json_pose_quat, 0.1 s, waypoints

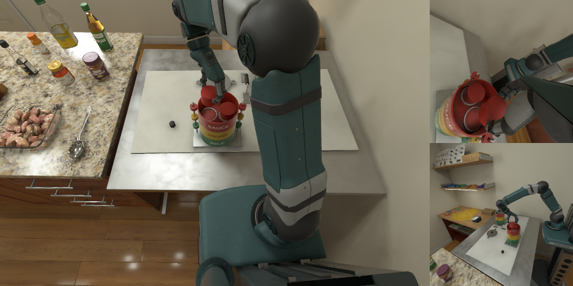R 452 150 270, -5 13 -99, -84 -54 -3, 53, tips 16 11 125, 24 79 125, 6 80 126. Base. Head -4 62. Camera 4 170 764, 46 -4 -88, -7 -100 0
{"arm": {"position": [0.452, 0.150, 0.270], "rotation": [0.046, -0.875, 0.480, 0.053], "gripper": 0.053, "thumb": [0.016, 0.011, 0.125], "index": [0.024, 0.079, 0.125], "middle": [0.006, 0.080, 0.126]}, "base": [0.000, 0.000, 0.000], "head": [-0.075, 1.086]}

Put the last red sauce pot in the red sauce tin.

{"arm": {"position": [0.448, 0.156, 0.258], "rotation": [0.020, -0.868, 0.494, 0.050], "gripper": 0.039, "thumb": [0.016, 0.024, 0.123], "index": [0.023, 0.072, 0.125], "middle": [0.006, 0.073, 0.124]}, "head": [-0.061, 1.072]}
